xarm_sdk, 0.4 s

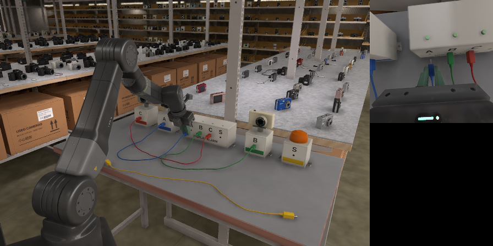R 624 411 55, 39 21 -90, 48 -88 0, 13. Base. Camera 42 -687 570, 43 83 -35, 89 -46 0
arm.set_servo_cartesian([624.3, 411.5, 54.9, 179.9, -26.1, 28.8])
arm.set_gripper_position(103)
base.move(0.0, 0.0, 0.0)

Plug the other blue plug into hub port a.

arm.set_servo_cartesian([627.5, 412.9, 56.5, 179.9, -26.2, 28.7])
arm.set_gripper_position(2)
base.move(-0.1, -0.1, 0.0)
